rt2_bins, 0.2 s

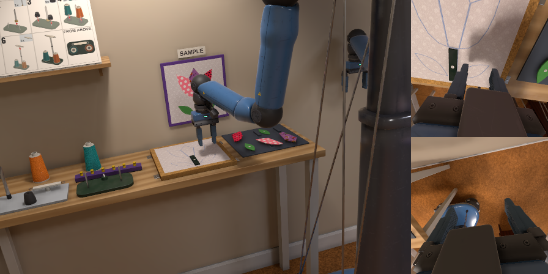R 567 -380 141, 0 0 -100, 0 -100 0, 94. L 433 372 79, 0 0 -100, -1 -100 0, 43. Base. Camera -919 711 614, 91 -22 -35, -28 -96 -10

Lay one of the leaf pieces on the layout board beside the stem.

0 128 128 128 128 128 128 0 129 91 129 129 128 126 138 128 128 128
